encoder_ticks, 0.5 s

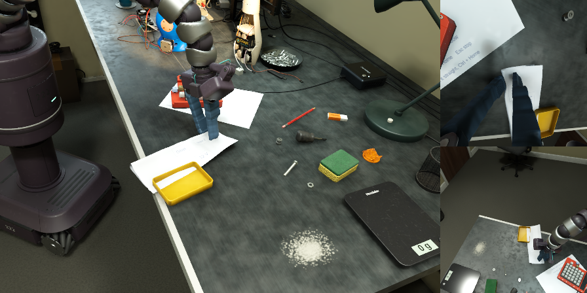R joints -3 22 3 8 -7 22 110, 783 -41 13, 23 -8 -97, 91 -34 25, 21. Torso joints 16. Camera 1069 -870 713, -23 73 -65, 93 36 8
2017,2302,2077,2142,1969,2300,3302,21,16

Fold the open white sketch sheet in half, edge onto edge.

2021,2276,2067,2192,1935,2241,3351,15,16
